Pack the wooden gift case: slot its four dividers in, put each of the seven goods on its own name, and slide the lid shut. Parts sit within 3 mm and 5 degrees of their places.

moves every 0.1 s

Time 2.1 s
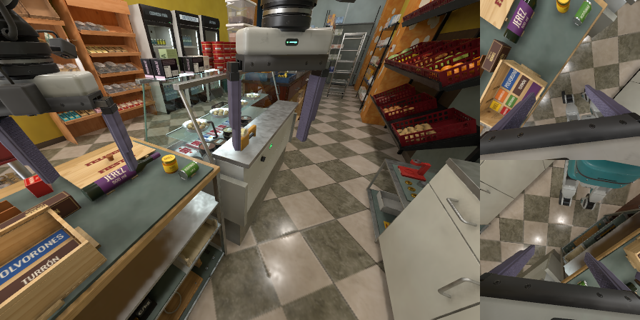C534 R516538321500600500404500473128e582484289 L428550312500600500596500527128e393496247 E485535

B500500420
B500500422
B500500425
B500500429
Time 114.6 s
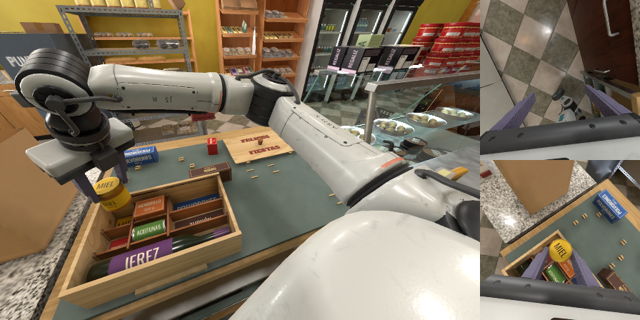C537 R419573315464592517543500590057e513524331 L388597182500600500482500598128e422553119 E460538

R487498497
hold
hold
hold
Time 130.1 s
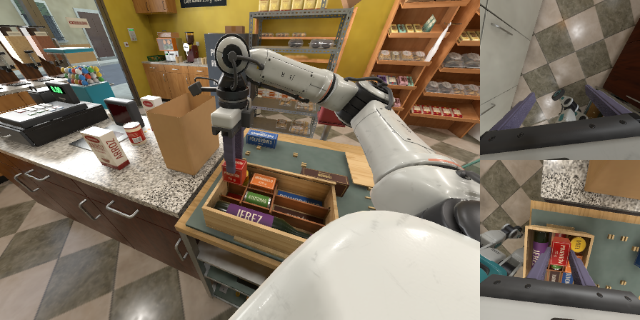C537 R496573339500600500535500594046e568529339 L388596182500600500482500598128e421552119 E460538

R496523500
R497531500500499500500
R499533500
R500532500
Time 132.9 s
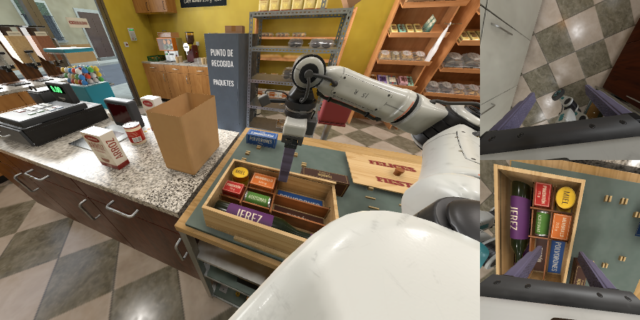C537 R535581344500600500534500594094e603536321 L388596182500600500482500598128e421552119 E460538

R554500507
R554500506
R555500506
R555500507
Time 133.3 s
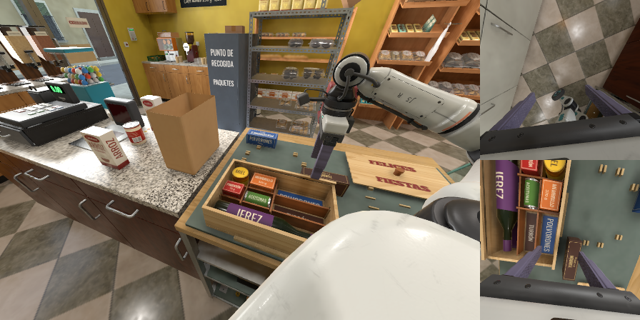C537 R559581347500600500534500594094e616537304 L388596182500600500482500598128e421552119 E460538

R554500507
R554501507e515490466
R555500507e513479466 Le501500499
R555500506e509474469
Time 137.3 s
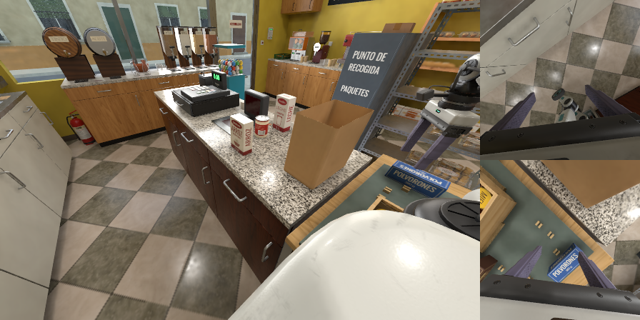C537 R645581357501600499534500594094e623527287 L388596182500600500482500598128e422552119 E460538

L501499499
hold
hold
hold
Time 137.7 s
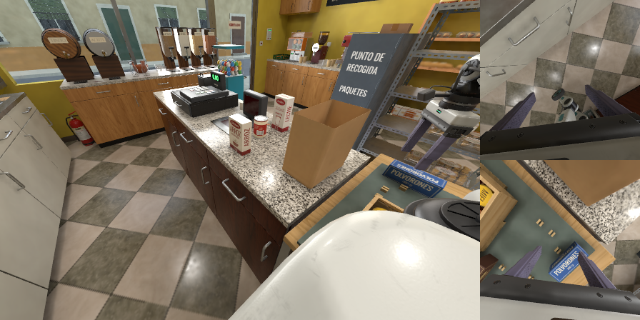C537 R645581357501600500534500594094e623527287 L388596182500600500482500598128e422552119 E460538

hold
hold
R502500500500510500500
R504501500500522500500
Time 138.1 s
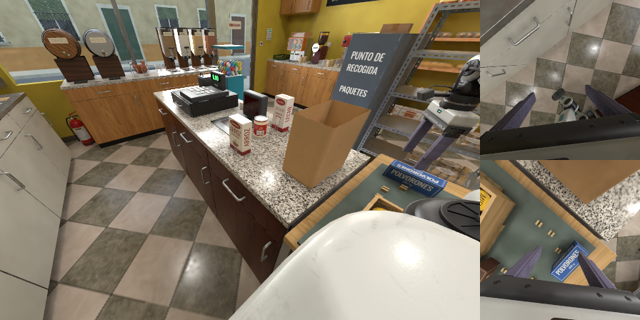C537 R646581357501600500544500590094e623527287 L388596182500600500482500598128e422552119 E460538

R505501500500531500500
R506502500500537500500
R507502501500540500500e499503504
R507502500500541500500
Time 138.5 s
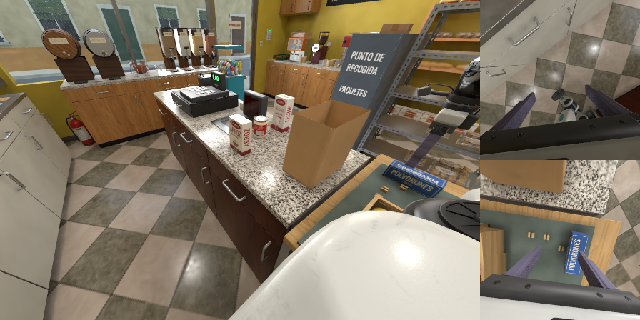C537 R648582358500600499585500553094e623527288 L388596182500600500482500598128e422552119 E460538

R507501500500541500500
R507501500500541500500
R507501500500541500500
R507502500500541500500
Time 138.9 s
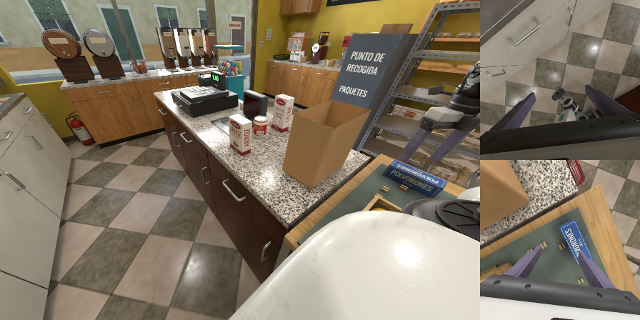C537 R651583357500600499600500493094e622527290 L388596182500600500482500598128e422552119 E460538

R507502501500541500500e498503501
R507501500500541499500e499503502
R507501500500541500500e499503503
R507501500500541500500
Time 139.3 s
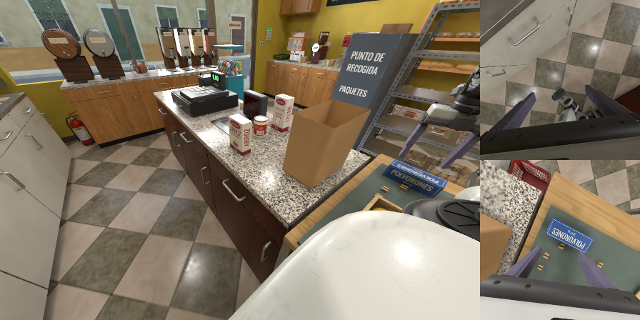C537 R654583358499600500577500436094e622528291 L388596182500600500482500598128e422552119 E460538

R507502500500541500500
R507502500500541499500
R507501500500541499500
R507501501500540500500
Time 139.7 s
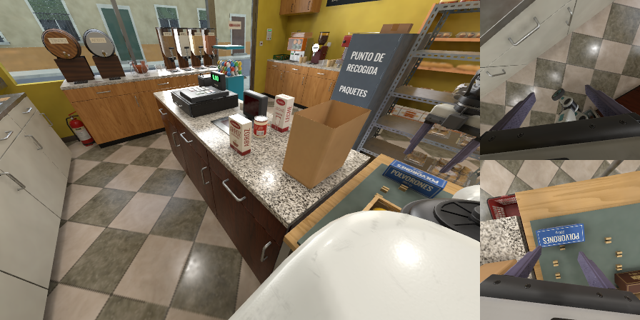C537 R658584358500600500525500403094e621527293 L388596182500600500482500598128e422552119 E460538

R507502501500540500500
R507502501500541500500
R507501500500541500500e498503505
R507501500500541500500e498504506
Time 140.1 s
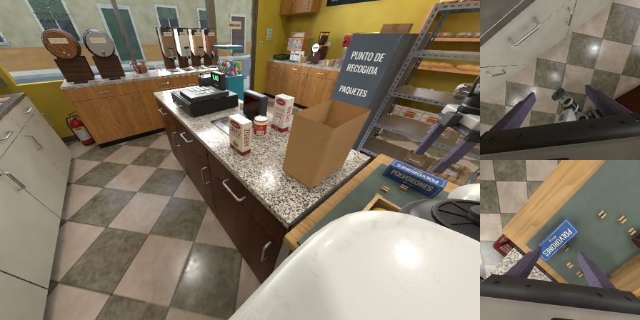C537 R661585358499600500464500407094e620527295 L388596182500600500482500598128e422552119 E460538

R507502500500541500500e498502505
R507502500500539500500e498502506
R505501500500531500500e498501504
R503501500500521500500
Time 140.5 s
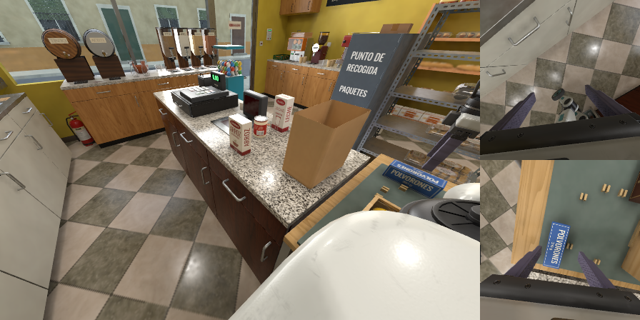C537 R663585358499600501422500437094e619528297 L388596182500600500482500598128e422552119 E460538

R502500500500511499500
R501500500
hold
hold
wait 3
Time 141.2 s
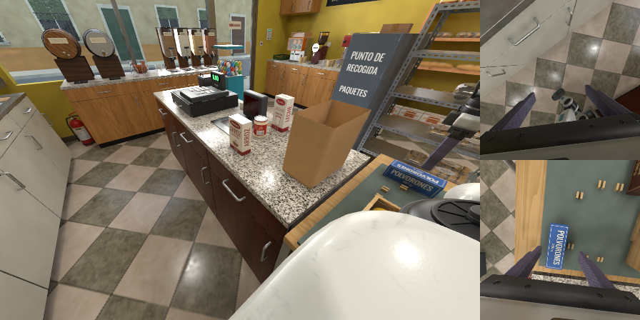C537 R663585358500600501419500442094e619528297 L388596182500600500482500598128e422552119 E460538

R497509503
R495520505
R496529504
R498534501
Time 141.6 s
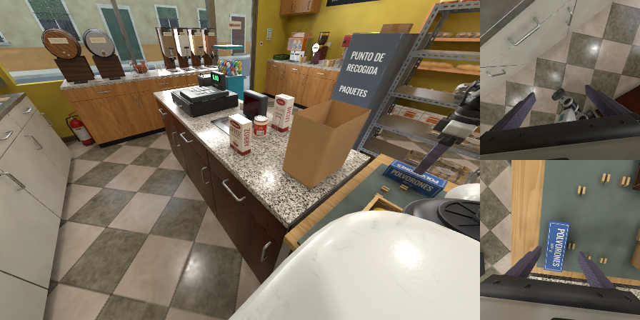C537 R662593359500600500419500442094e620530297 L388596182500600500482500598128e422552119 E460538

R499532500500499501500
R500527500
R500521501500500500500
R500514500
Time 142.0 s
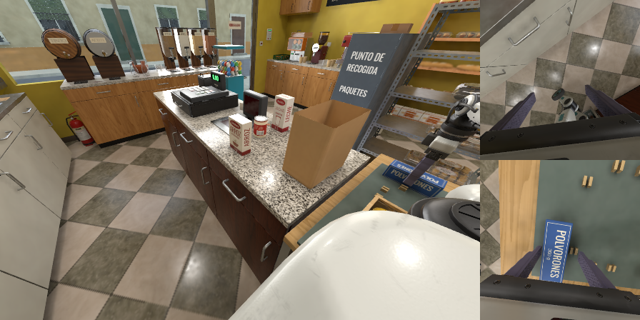C537 R662604359499600500419500441094e620534297 L388596182500600500482500598128e422552119 E460538

R500507500
hold
hold
R500500500500500500470
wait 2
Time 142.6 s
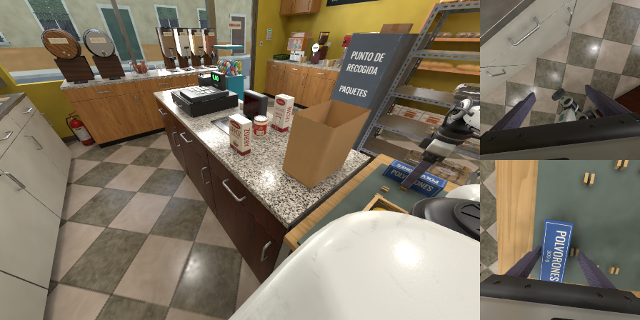C537 R662607359500600500419500441094e620535297 L388596182500600500482500598128e422552119 E460538

hold
hold
hold
R500498499
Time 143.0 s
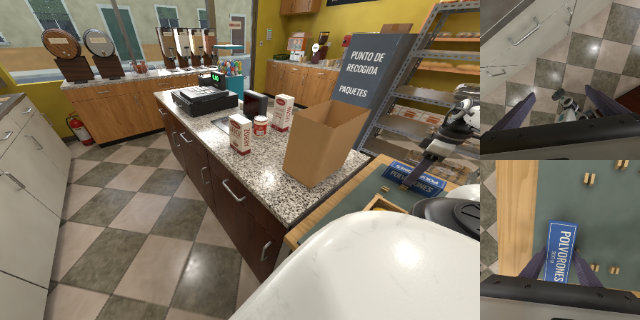C537 R662607359500600500419500441064e620535297 L388596182500600500482500598128e422552119 E460538

R500493500
R501487501
R501486501
R501488501
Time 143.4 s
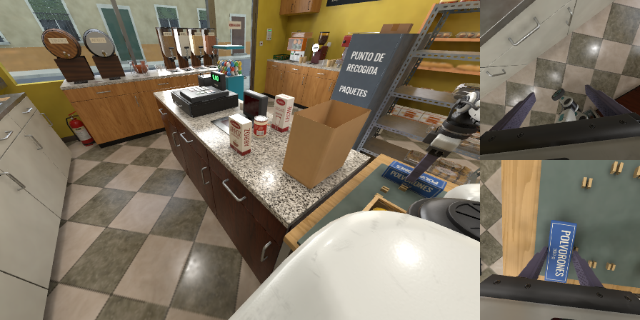C537 R662602360500600500419500441064e620533298 L388596182500600500482500598128e422552119 E460538

R501493500
hold
hold
R500500501500500500490
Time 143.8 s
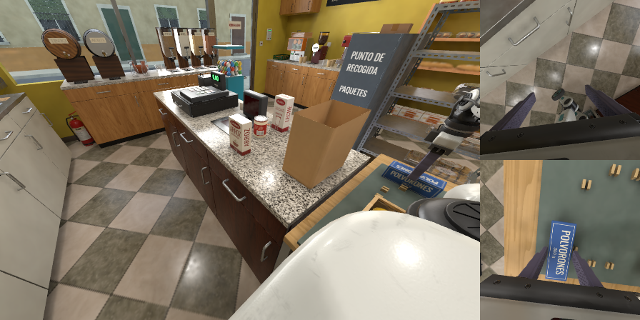C537 R663601360500600500419500441064e620533298 L388596182500600500482500598128e422552119 E460538

hold
hold
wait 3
R500501500500500500495
hold
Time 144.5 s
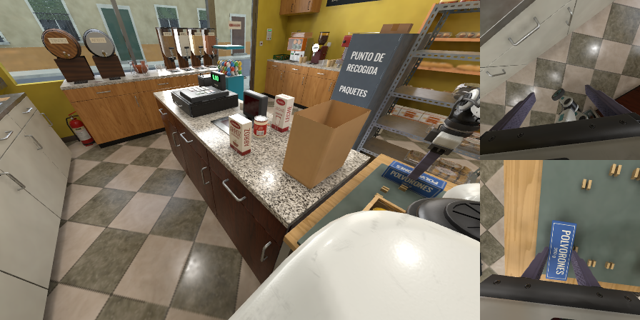C537 R663601360500600500419500441057e619533298 L388596182500600500482500598128e422552119 E460538

hold
R500490500
R500477500
R499464499
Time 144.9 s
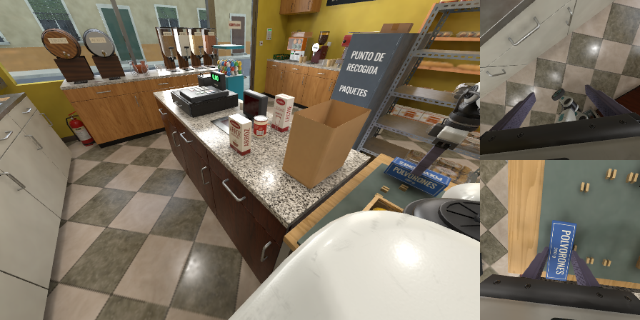C537 R662595360500600500419500441057e619531298 L388596182500600500482500598128e421552119 E460538

R497456499e497489501
R493456495
R489461492
R489469491
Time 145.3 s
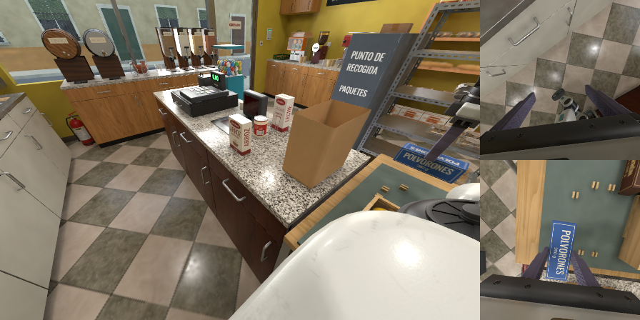C537 R659577357500600500419500441057e619525296 L388596182500600500482500598128e421552119 E460538

R491478494
R495489497
hold
hold
hold
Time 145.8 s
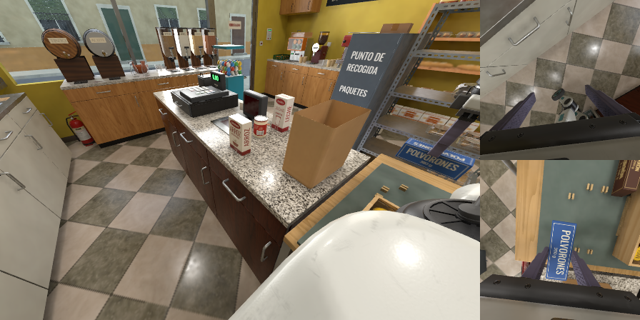C537 R657573356500600500419500441057e620523293 L388596182500600500482500598128e421552119 E460538

hold
B498500496
B495500486
B490500471
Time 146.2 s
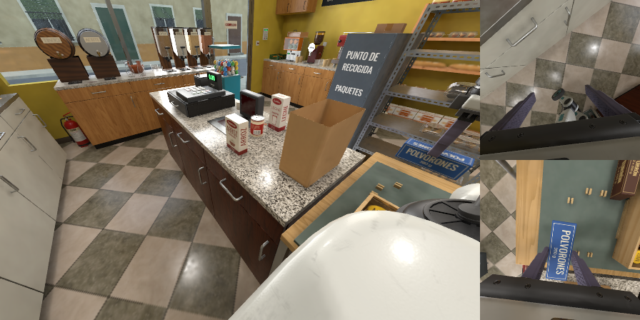C537 R657573356500600500419500441057e619523295 L388596182500600500482500598128e422552118 E460538

R501499498 L500500500 B485501456
R502499497 B480501444
L500500500 B477501436
B476501431
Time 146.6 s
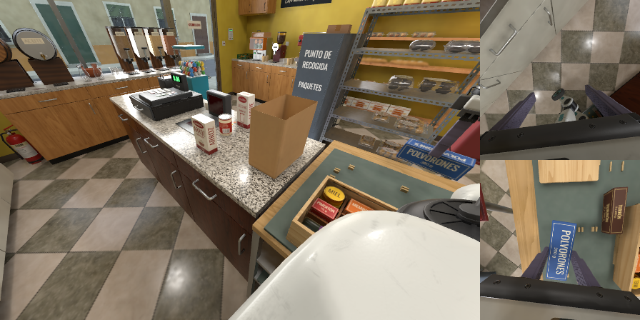C537 R658573356500600500419500441057e617523297 L388596182500600500482500598128e423552118 E460538

R500499499 B476502430
B477502433
B479501440
B482501449
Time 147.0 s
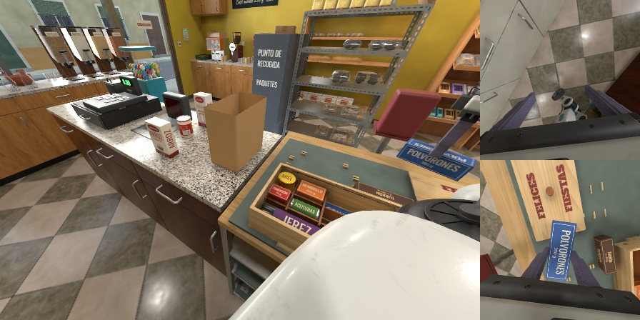C537 R658573356499600501419500441057e618523296 L388596182500600500482500598128e422552118 E460538

R499499502 B487501462
B492500476
R497498501 L499501500
R497499502 L500500499
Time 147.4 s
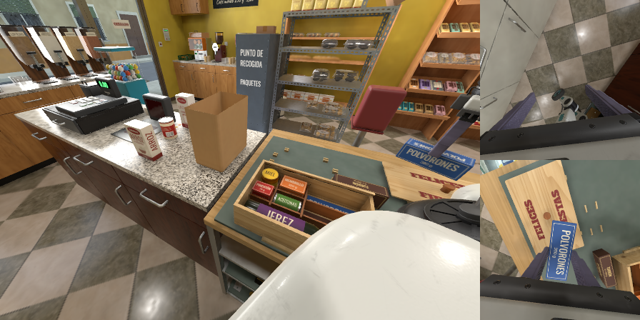C537 R657573356499600501419500441057e620523293 L388596182500600500482500598128e421552119 E460538

R498499501500500500500
hold
hold
hold
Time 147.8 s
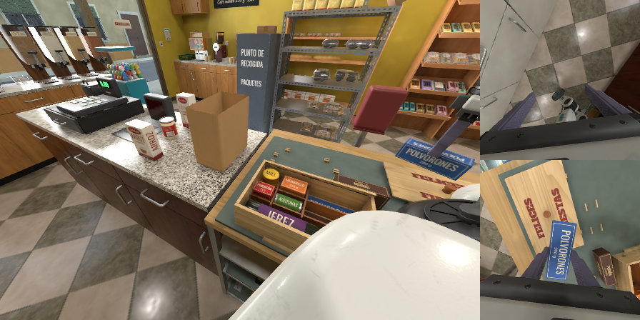C537 R657573356499600501419500441057e620523293 L388596182500600500482500598128e421552119 E460538

R500499500
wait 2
R486499500
R470499500
R457498500e506494478
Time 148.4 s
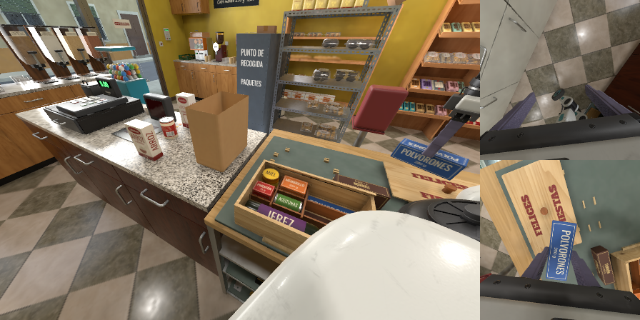C537 R653573356500600501419500441057e622523289 L388596182500600500482500598128e421552119 E460538

R449498500e504491481
R445499499e503494487
R445499500e500489490
R445499500e498488495
